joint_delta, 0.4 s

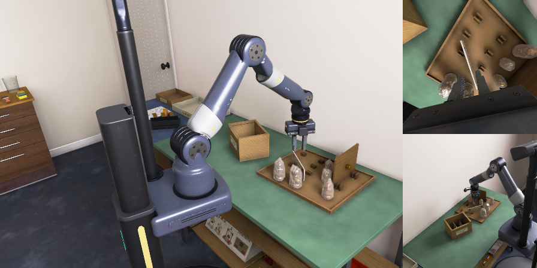R joints -4 46 81 0 52 -63, 555 36 124, 1 0 -100, 92 -38 1, 28. Torso joints 562. Base. Camera -238 -882 782, 33 84 -43, 91 -40 -9

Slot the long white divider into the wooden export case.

R501544504500453500500
